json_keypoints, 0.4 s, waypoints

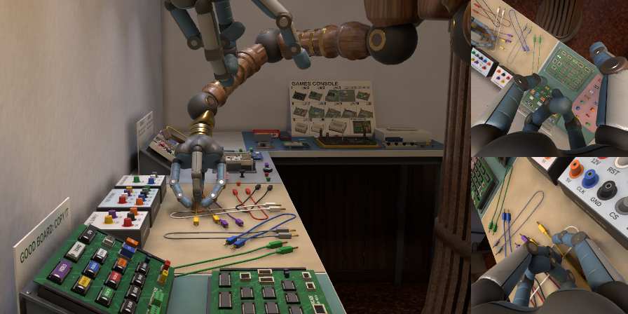R 595 -107 40, 6 67 -74, -6 -74 -67, 0, tips 0 19 149, 20 0 179, 0 -23 110, -20 0 179. L 541 364 365, -22 -29 -93, -96 25 15, 64, tips 0 110 179, 20 0 179, 0 26 114, -20 0 179. Base. Camera 581 1174 383, -6 -98 -18, -100 6 0
{"right": {"points": [588.1, -186.8, 128.7, 595.8, -99.4, 46.3, 594.7, -114.2, 32.9], "thumb": [0.0, 19.5, 148.9], "index": [19.6, 0.0, 178.9], "middle": [0.0, -23.5, 110.2], "ring": [-19.7, -0.1, 178.8]}, "left": {"points": [568.1, 398.7, 476.2, 501.0, 374.3, 370.9, 581.6, 352.8, 358.3], "thumb": [0.0, 109.9, 178.8], "index": [19.9, 0.0, 179.2], "middle": [0.0, 26.0, 113.6], "ring": [-19.9, 0.0, 179.2]}, "base": [0.0, 0.0, 0.000]}

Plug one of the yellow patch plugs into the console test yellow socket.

{"right": {"points": [591.2, -170.5, 136.4, 603.4, -92.3, 45.7, 602.3, -108.4, 33.9], "thumb": [0.0, 26.0, 142.4], "index": [20.2, 0.2, 179.1], "middle": [0.0, -25.4, 113.5], "ring": [-20.3, -0.3, 178.6]}, "left": {"points": [568.0, 398.1, 476.4, 501.0, 373.8, 371.1, 581.6, 352.3, 358.5], "thumb": [0.0, 109.7, 178.9], "index": [20.6, 0.0, 178.7], "middle": [0.0, 25.9, 113.9], "ring": [-20.6, 0.0, 178.7]}, "base": [0.0, -0.2, 0.000]}
